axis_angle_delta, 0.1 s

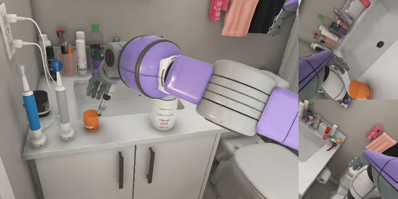R 514 99 1174, 0 0 -100, 100 0 0, 96, tips 15 -12 123, 21 106 124, 4 106 125, -13 107 122. L 599 630 954, 0 34 -94, -100 0 0, 76, tips 15 -1 125, 21 -92 126, 4 -92 125, -12 -93 122. Camera -21 675 1347, 81 -27 -52, -27 -96 7

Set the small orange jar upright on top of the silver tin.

right position: 0.0 0.0 0.0
left position: 0.0 0.0 -0.2; rotation: 0.16 -0.95 0.25 0.1; gripper: 7.7; thumb: 0.0 0.0 0.0; index: 0.0 -0.2 0.0; middle: 0.0 0.1 0.0; ring: 0.0 0.0 0.0
